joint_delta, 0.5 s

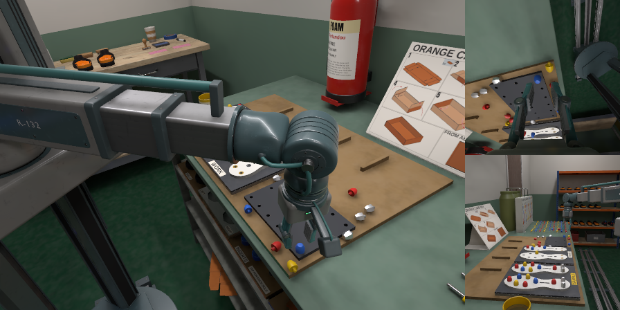R joints -12 84 79 76 9 -90 -121, 621 155 90, -12 14 -98, -75 -67 0, 32. Torso joints 706. Base. Camera 740 -208 525, -46 70 -54, 87 47 -12

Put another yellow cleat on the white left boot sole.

R524473502502508500404500 B500500500
